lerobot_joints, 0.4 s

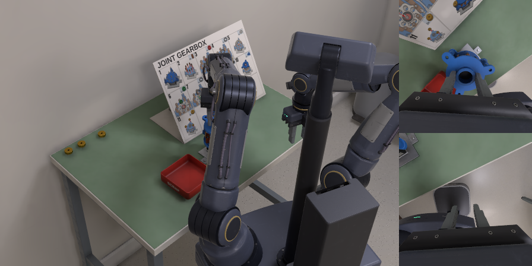R joints -22 -3 -5 125 -21 65 25, 298 -194 132, 0 1 -100, 3 -100 -1, 35. L joints -59 43 -44 85 11 70 -9, 459 11 137, 0 0 -100, -45 -89 0, 43. Torso joints 460. Base. Camera -775 595 1282, 69 -29 -66, -39 -92 0
{"right_j1.pos": -21.9, "right_j2.pos": -3.0, "right_j3.pos": -5.1, "right_j4.pos": 125.0, "right_j5.pos": -21.2, "right_j6.pos": 65.4, "right_j7.pos": 25.3, "right_grip.pos": 32, "left_j1.pos": -59.1, "left_j2.pos": 43.3, "left_j3.pos": -44.1, "left_j4.pos": 84.8, "left_j5.pos": 10.6, "left_j6.pos": 69.6, "left_j7.pos": -9.5, "left_grip.pos": 39, "t1.pos": 459.6, "forward.pos": 0.0, "left.pos": 0.0, "turn_left.pos": 0.0}

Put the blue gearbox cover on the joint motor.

{"right_j1.pos": -21.9, "right_j2.pos": -3.0, "right_j3.pos": -5.1, "right_j4.pos": 125.1, "right_j5.pos": -21.2, "right_j6.pos": 65.4, "right_j7.pos": 25.3, "right_grip.pos": 32, "left_j1.pos": -58.6, "left_j2.pos": 44.1, "left_j3.pos": -43.4, "left_j4.pos": 86.5, "left_j5.pos": 11.0, "left_j6.pos": 67.0, "left_j7.pos": -9.7, "left_grip.pos": 30, "t1.pos": 459.6, "forward.pos": 0.0, "left.pos": 0.0, "turn_left.pos": 0.0}
